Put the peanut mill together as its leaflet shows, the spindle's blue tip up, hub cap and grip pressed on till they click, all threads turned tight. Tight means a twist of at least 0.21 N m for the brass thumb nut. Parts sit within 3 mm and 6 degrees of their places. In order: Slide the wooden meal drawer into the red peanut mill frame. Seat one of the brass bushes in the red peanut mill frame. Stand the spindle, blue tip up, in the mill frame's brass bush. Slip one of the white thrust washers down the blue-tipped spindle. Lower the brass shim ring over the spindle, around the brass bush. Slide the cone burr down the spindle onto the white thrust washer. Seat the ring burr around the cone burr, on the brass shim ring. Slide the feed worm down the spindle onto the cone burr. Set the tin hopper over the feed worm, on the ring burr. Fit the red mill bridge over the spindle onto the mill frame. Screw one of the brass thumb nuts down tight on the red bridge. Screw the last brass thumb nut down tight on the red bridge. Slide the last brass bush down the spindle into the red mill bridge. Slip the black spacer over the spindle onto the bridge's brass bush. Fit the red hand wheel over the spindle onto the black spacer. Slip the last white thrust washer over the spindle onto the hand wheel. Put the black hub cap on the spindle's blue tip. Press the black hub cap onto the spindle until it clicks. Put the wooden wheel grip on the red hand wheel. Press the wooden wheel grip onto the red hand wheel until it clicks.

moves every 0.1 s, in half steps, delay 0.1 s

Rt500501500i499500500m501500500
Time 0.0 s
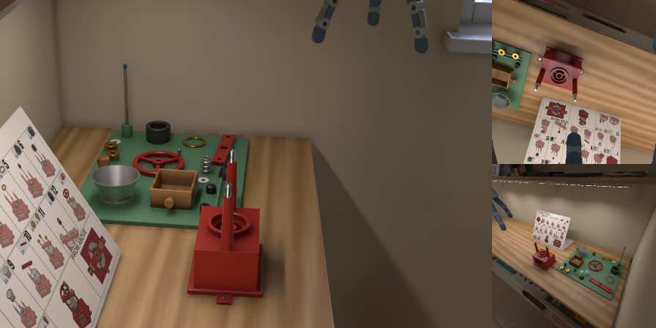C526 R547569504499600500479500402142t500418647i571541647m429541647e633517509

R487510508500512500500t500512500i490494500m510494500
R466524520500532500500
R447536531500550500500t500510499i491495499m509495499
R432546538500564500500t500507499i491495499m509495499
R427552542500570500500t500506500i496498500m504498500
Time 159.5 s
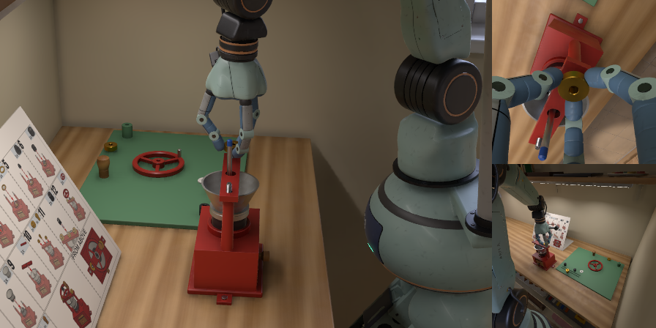C526 R498622517498600500599502487023t500480646i517510646m483510646e566520557

R500506500
R499504502490502498500
R500500503481510496500
R500498503486546495500
R500498500496584492500
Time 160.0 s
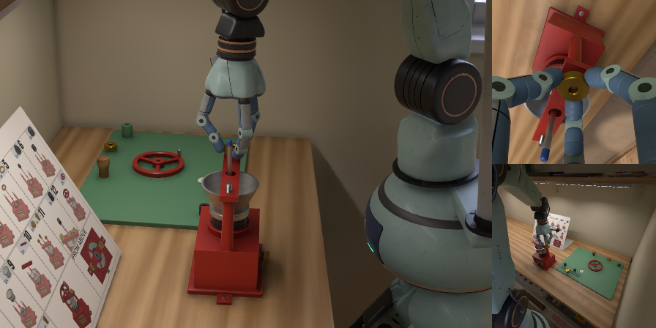C526 R498623518499600492598499480024t500480646i517510646m483510647e567520558

R500498500499600492500
R500498500500602493500
R500498500501602491500
R500498500500604490500t500510496i487493494m514492493
R500498500500604490500
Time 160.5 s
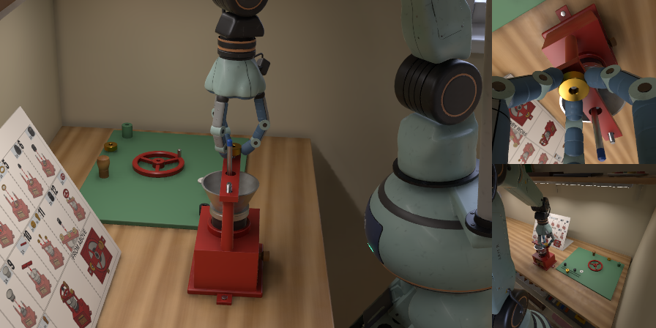C526 R498623518500600491531492405024t500480646i517510646m483510647e567520558

R500498500500602493500
R500498500500604493500
R501498498500604490500t500509496i485493493
R501498498500604490500
R500498500499604492500
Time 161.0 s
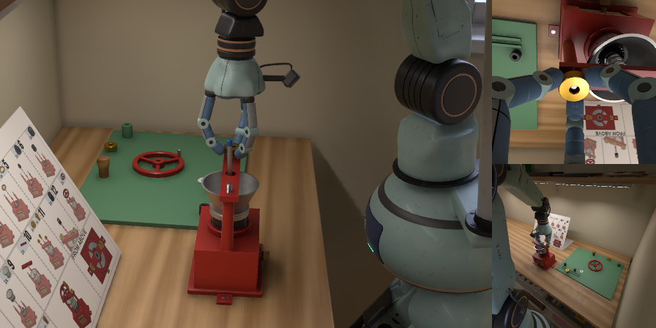C526 R498623518500600492447493415023t500480646i518510647m483511647e567520558

R502498501500604493500
R500498500500604490500
R501498498500604490500
R500498500500604493500i484494493
R501498498500604493500m512490494
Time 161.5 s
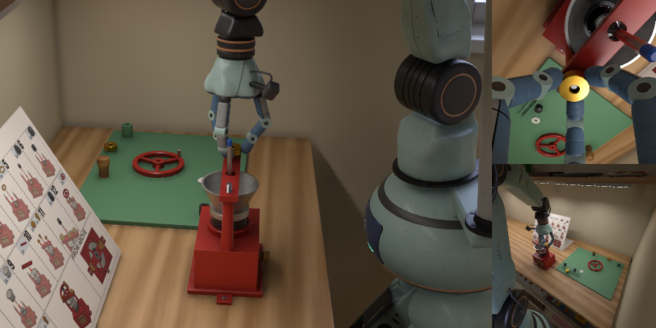C526 R498623518500600492400500497024t500480646i518510647m484511646e567520558

R501498498499604492500
R500498500499602492500
R500498500500604490500
R500498500500604490500
R500498500499604492500
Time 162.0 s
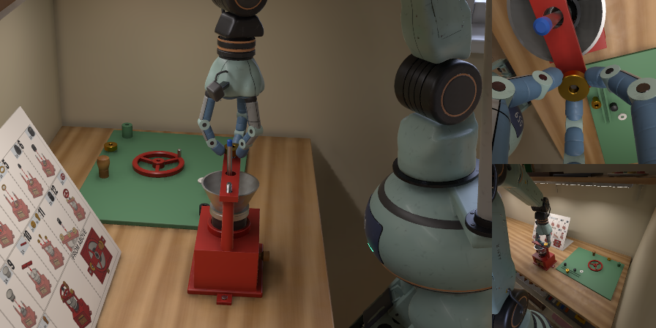C526 R498623518500600492450507586024t500480646i517510647m483510647e567520558

R501498498500604493500
R501498498501602491500
R501498498500604490500
R500498500499604492500
R500498500500604493500
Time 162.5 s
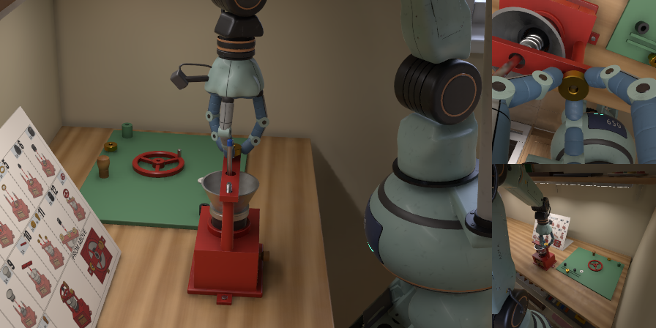C526 R498623518500600491536508593024t500480646i517510647m483510647e567520558

R501498498500596493500
R501498498499560494500
hold
Ri486494493m514492493
R501498498500500500500
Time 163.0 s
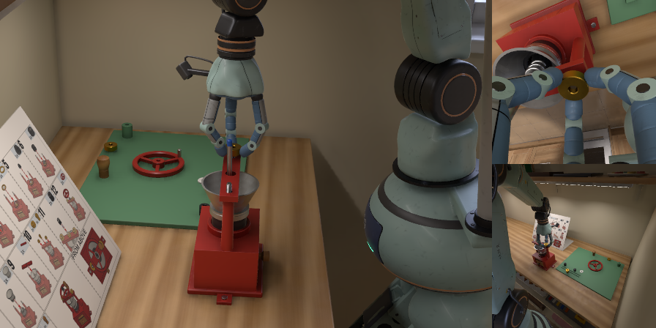C526 R498623518500600491580505560024t500480646i517510647m483510647e567520558

hold
hold
R500498500493498500500t500507497i489495495m510493495
R500496503487488501500t500503499i496498498m504498498
R500496500490450508500t500499500i501500500m499500500
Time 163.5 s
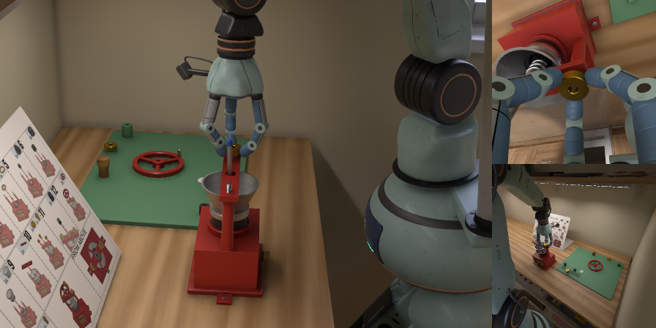C526 R498623518500599489579507561024t500479646i517510647m483510647e567520558

R500496500495412514500t500497500i503502500m498502500
R500498500500396514500t500495500i504502500m496503500
R500500500500392514500t500493500i506503500m494504499
R500502500500390514500t500497500i505502500m496502499
R500500500500392514500t500499500i503501500
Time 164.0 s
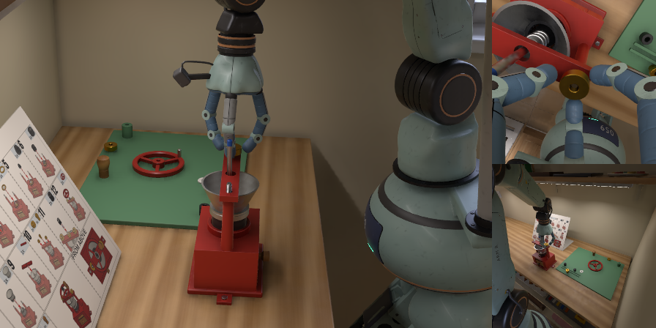C526 R498622518499599485505515599037t500473646i522514647m477513647e568520559

R500500500500392514500
R500500500499392516500
R500500500499392516500
R500500500500392517500
R500500500501392516500
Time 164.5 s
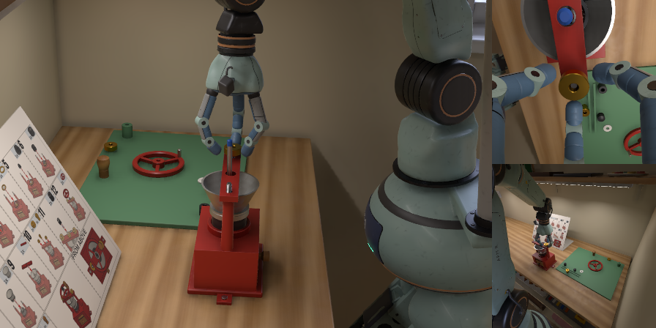C526 R498622518499599485416508554039t500473646i524514647m476514647e568520559

R500500500500392514500
R500500500500390514500
R500500500501392516500
R500500500500390517500
R500500500499390516500
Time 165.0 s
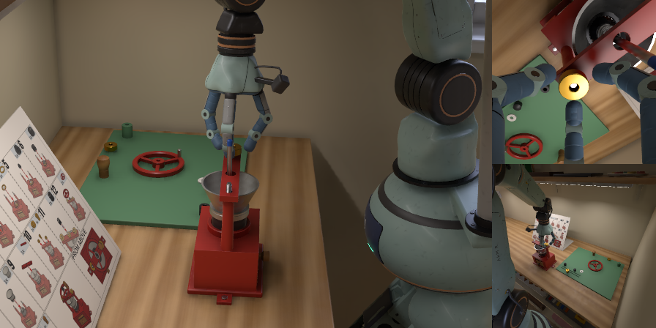C526 R498623518499599485416491447039t500473646i524514647m476514647e568520559

R500500500500392514500
R500500500501390516500
R500500500501390516500
R500500500500390517500
R500500500499390516500
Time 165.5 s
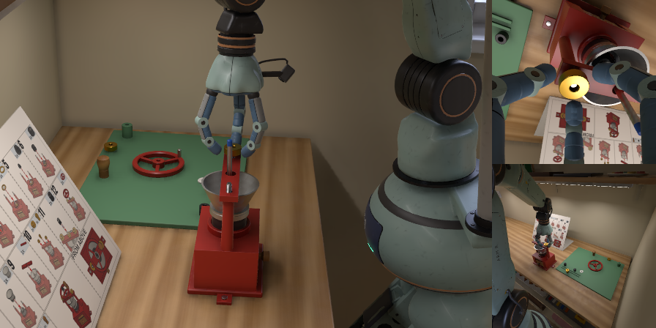C526 R498622518499599486493486401039t500473646i524514647m476514647e568520559

R500500500500392514500
R500500500501390516500
R500500500500390517500
R500500500499392516500
R500500500501392516500
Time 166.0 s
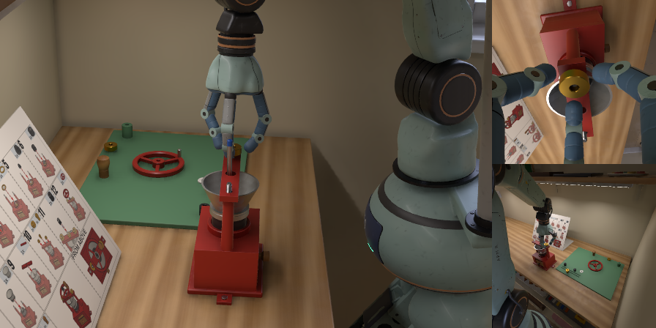C526 R498623518499599485588493453039t500473646i524514647m476514647e568520559

R500500500501390516500
R501500498500400514500
R500500500499436509500
R500500500499476504500
hold
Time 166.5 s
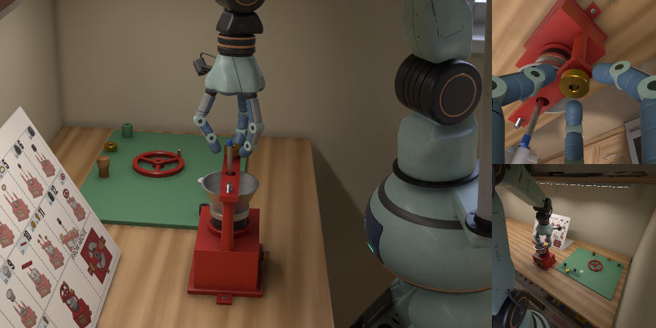C526 R498623518499599485598504521039t500473646i524514647m476514647e568520559

hold
R500502500507504497500t500505500i495497500m504498500
R500504500513504499500
R498504499510504500500t500505500i495497500m504498500
R501500498503506500500t500505500i495497500m504497500
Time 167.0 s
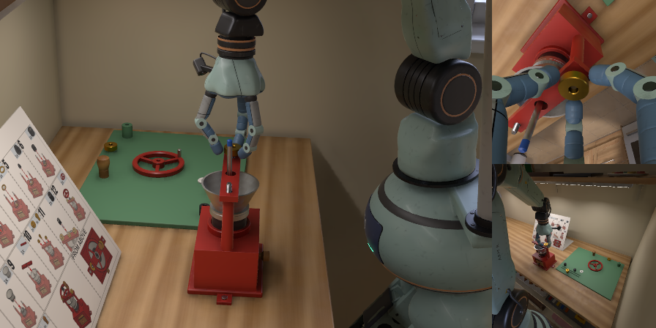C526 R498623518500600491598502518030t500478646i520511647m480512647e567520558

Rt500504500i495497500m504497500
R500500500500512500500t500499500i499499499m504497500
R500500500501548496500t500502499i497498498m502499499
R500500500500588493500t500506498i492496496m506496497
R500500500500606490500t500511496i487494494m510493494
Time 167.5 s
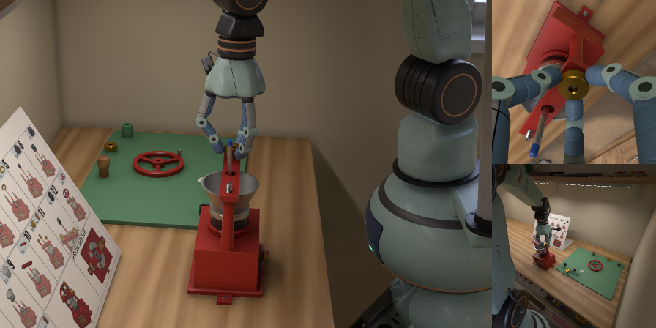C526 R498623518499600491598499482025t500479647i518510647m483511647e567520558

R500500500500610490500t500512495i484493493m512492493
R500500500501610491500m513491493
R500500500501610491500i485492493
R500500500500608490500
R500500500500610490500
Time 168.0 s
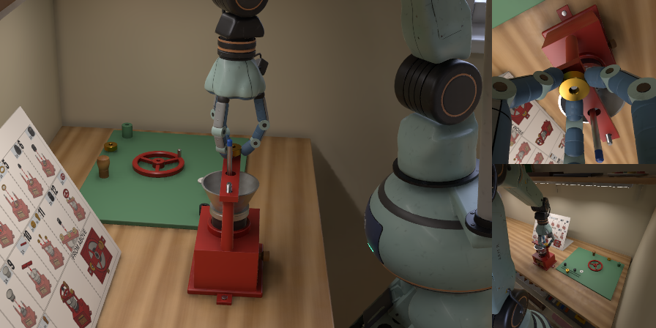C526 R498623518500600491534492406023t500480646i517510647m483510646e567520558

R500500500500608490500
R500500500500608490500
R500500500501608491500
R500500500501608491500
R500498500499608492500
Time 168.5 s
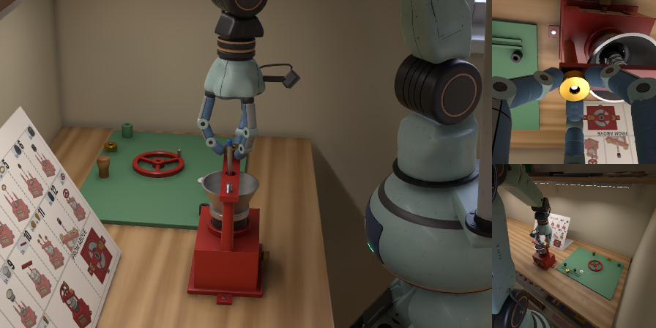C526 R498623518500600492445493417023t500481646i517510647m483510646e567520558

R500498500499608492500
R500500500500612490500
R500500500500610490500i484492492m511490494
R500498500499608492500
R500498500499610492500
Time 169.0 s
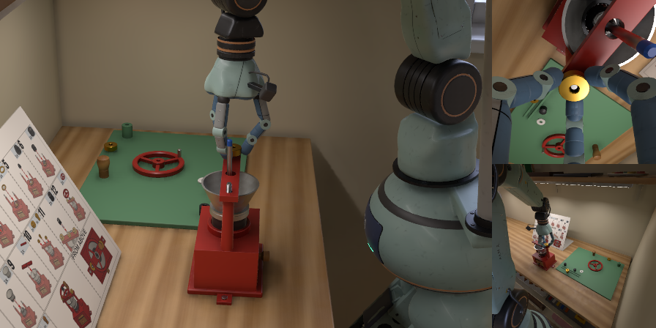C526 R498623518500600491401501514023t500480646i517509647m483510646e567520558

R500498500500610490500
R500498500500608490500
R500498500501608491500
R501498498500608493500
R501498498499608492500
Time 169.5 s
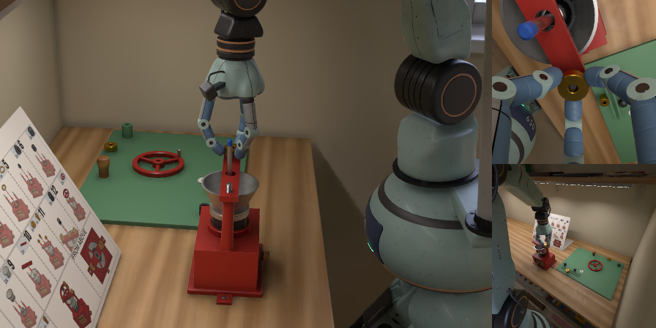C526 R498623518500600492452507588023t500480647i517509647m483509646e566520558

R500498500499610492500
R500498500500610490500
R501498498500608490500
R501498498500610490500
R501498498500600493500
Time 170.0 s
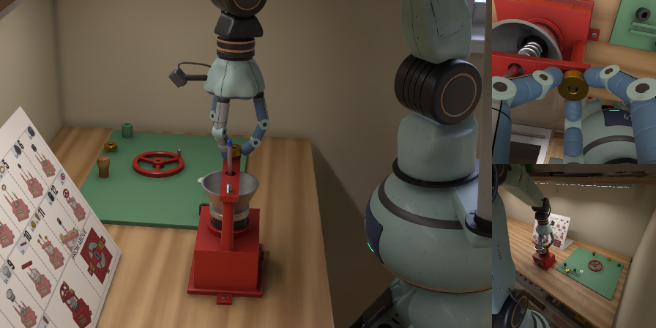C526 R498623518500600491560507579023t500480647i516510647m482509646e567520558

R501498498501562496500t500512495i486492493m512492494
R501498498501524498500
R500498500500504500500
hold
R500498500497498500500t500509496i490493494m509494495
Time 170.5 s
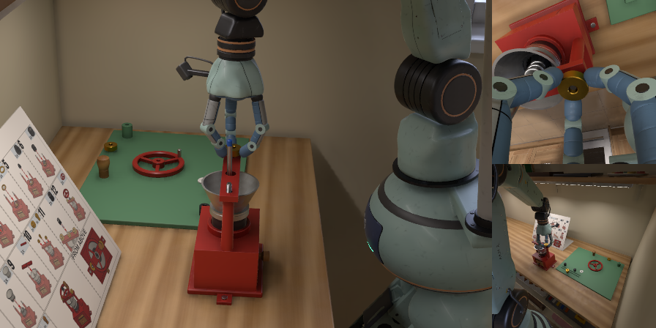C526 R498623518500600492580505559023t500480647i516509647m482509646e567520558

R500498500493498500500t500503499i496498499m503498499
R500496500489490502500t500499500i501501500m499501500
R500496500490452508500t500497500i503501500m497501500
R500498500496412512500t500495500i504502500m496502500
R500500500500394514500t500493499i507503499m494504499
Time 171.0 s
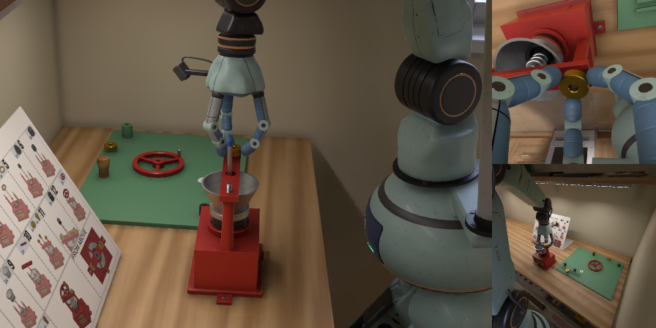C526 R498623518499599485562512577029t500477647i519511647m480510647e568520559

R500500500500392514500t500496500m497503500
R500500500499390516500i503502500
R500500500499390516500i501500500
R500500500501390516500
R500500500501392516500
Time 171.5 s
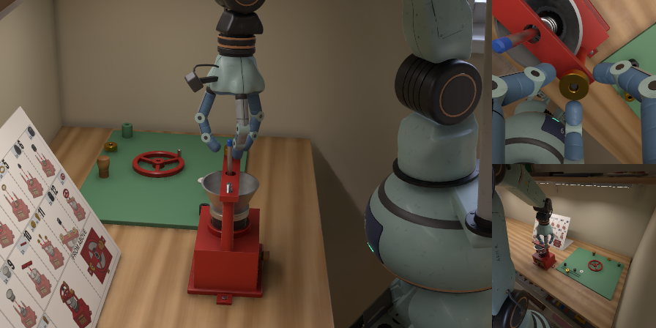C526 R498623518499599485464514592039t500472647i524514647m476513647e568520559

R500500500500392514500i499500500
R500500500500392514500
R500500500499390516500
R500500500499390516500
R500500500500390517500
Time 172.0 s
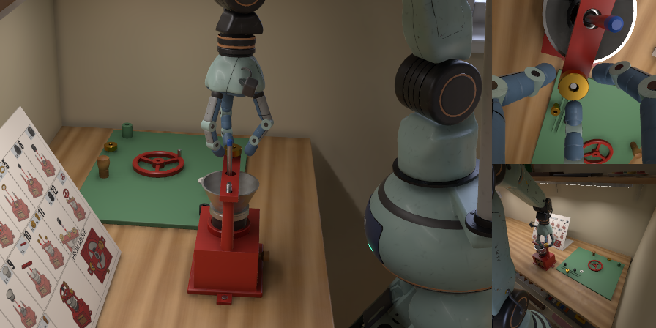C526 R498623518499599485401502517039t500472647i524514647m476514647e568520559

R500500500501390516500
R500500500501390516500
R500500500500390514500
R500500500500392514500
R500500500499392516500
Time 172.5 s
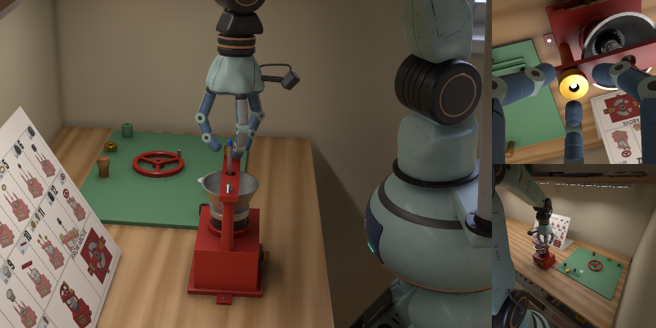C526 R498623518500599485445488418039t500472647i524514647m476514647e568520559

R500500500500392517500
R500500500501390516500
R500500500501390516500
R500500500500392514500
R500500500499392516500
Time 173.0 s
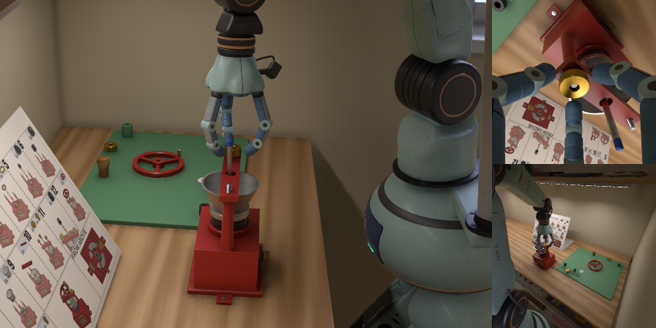C526 R498623518500599486544487411039t500472647i524514647m476514647e568520559

R500500500499392516500
R500500500501392516500
R500500500501390516500
R500500500499390516500
R500500500500400514500
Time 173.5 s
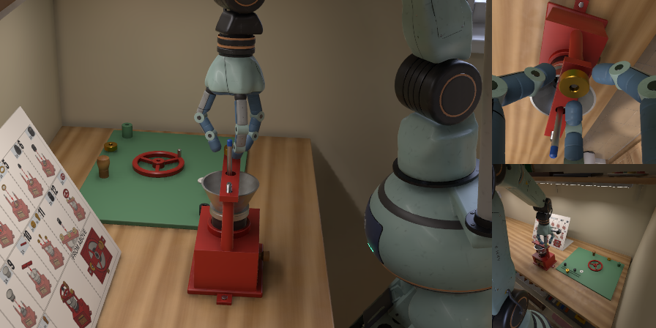C526 R498623518500599485600499493039t500472647i524514647m476514647e568520559

R500500500500438510500
R500500500499476504500
hold
hold
R501502498508504499500t500506500i496497500m504498500
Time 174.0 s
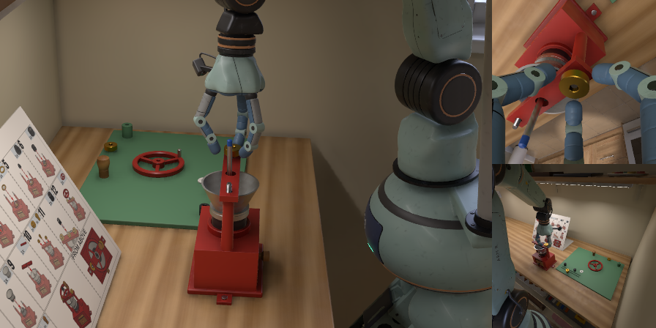C526 R498623518499599485598504521039t500472647i524514647m476514647e568520559

R501504498513504499500
R498504499508504499500t500506500i496497500m504498500
R498502499503506500500t500506500i495497500m504498500
R500500500500506500500t500506500i495498500m504498500
R502500501500512500500t500501500i498499500m504497500
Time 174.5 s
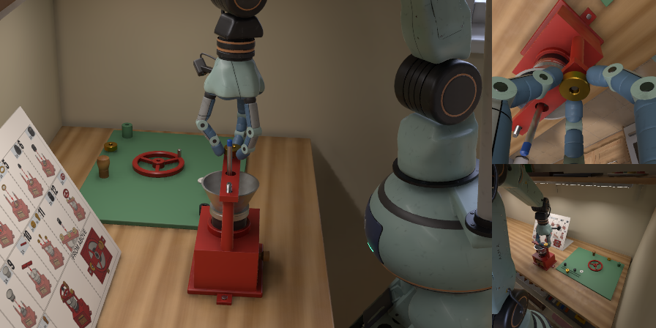C526 R498623518500600491599502517026t500480647i519511647m481511647e567520558

R502500501501548496500t500504498i496498498m503498498
R500500500500586493500t500509496i491495496m508495496
R500502500500604490500t500511495i489495495m509494495
R500500500500610490500m510494495
R500500500501608491500t500511495i487494493m511493494
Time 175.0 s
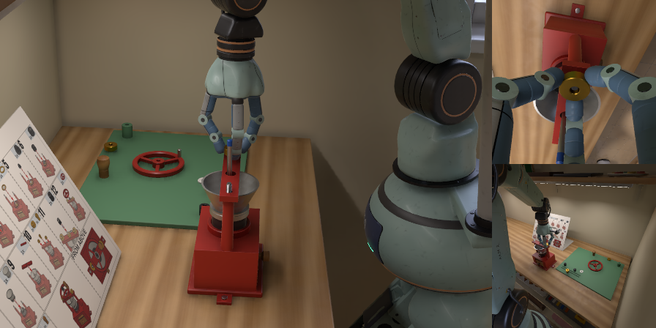C526 R498623518500600491583495444024t500481647i518510647m482511646e567520558

R501500498501610491500t500511495i486492493m512492494
R501500498500610490500i485492492m512491493
R501498498500610490500t500512495
R501498498500610490500
R501500498500610490500
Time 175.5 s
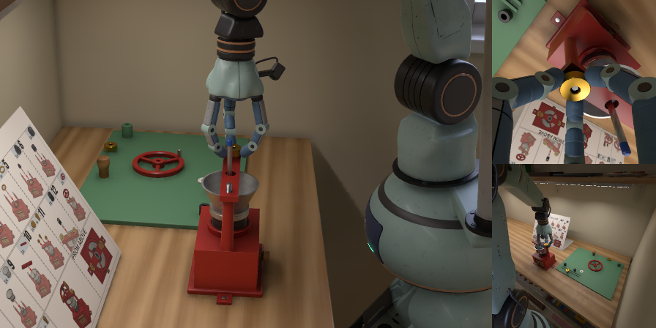C526 R498624518500600492494492401023t500481647i518510647m483511646e567520558

R500498500499608492500
R498498499501610491500
R498498499500610490500
R498498499499610492500
R500498500499610492500m510491495
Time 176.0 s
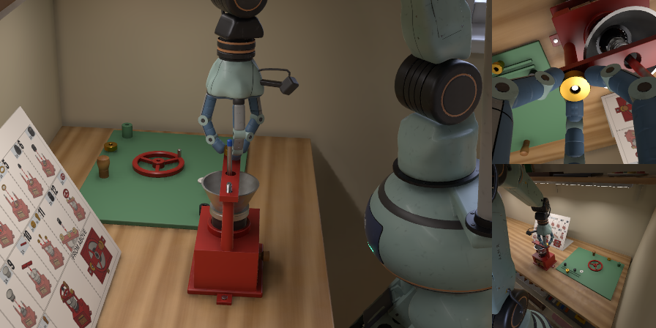C526 R498624518500600492416495445023t500481647i518509647m483510645e566520558

R498498499500610490500
R498498499500610490500
R500498500500610493500
R500498500500610493500
R500498500499610492500
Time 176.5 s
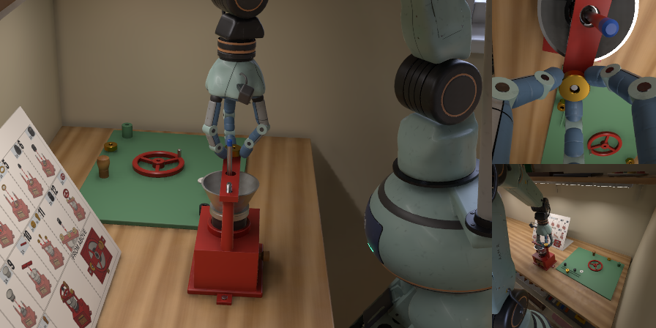C526 R498624518499600492410503544023t500481647i518509647m483510645e567520558

R499498502499608492500
R499498502500608490500
R500498500500610490500
R500498500499610492500
R500498500500608493500
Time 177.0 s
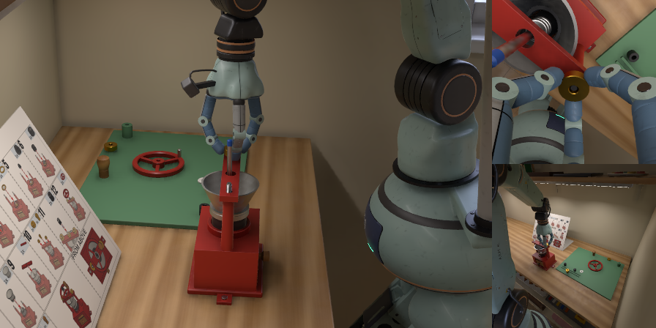C526 R498624517500600491492509599023t500481647i517509646m483509646e566520558

R500498500501610491500
R500498500500610490500
R500498500499602492500
R502498501501562496500
R502498501501522498500
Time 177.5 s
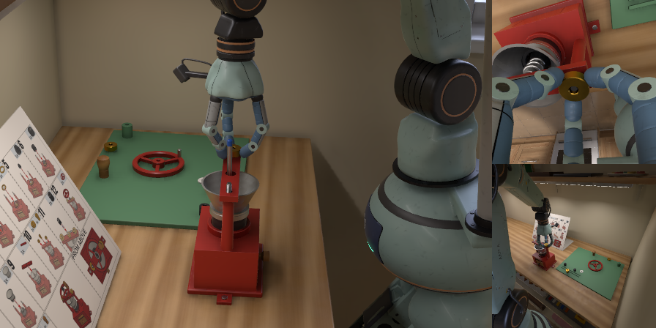C526 R498624518500600491577506563023t500481647i517510646m482509646e566520558

Rt500509496i491495496m508495497
Rt500510495i490494495m509495496
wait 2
R502496501493498500500t500505498i495497498m505497498
R502496501487490501500t500500501i499500500m500500501
R500496500490452508500t500498500i502501500m498501500
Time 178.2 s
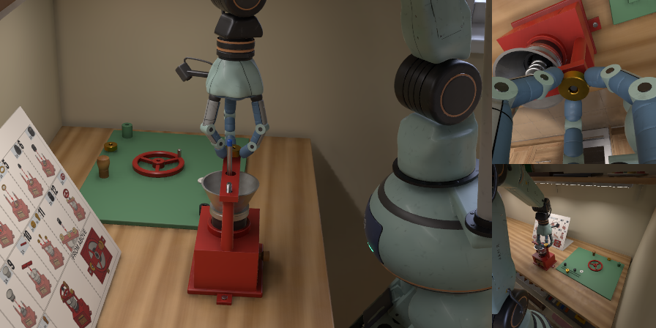C526 R498624518500599488579507561024t500480647i518510646m482510647e567520558

R500496500495412514500t500496500i503502500m496502500
R500498500500394514500t500492499i507503500m494504499
R500500500501390516500m495504500
R500502500499390516500t500497499i503502500m498502500
R500500500499392516500
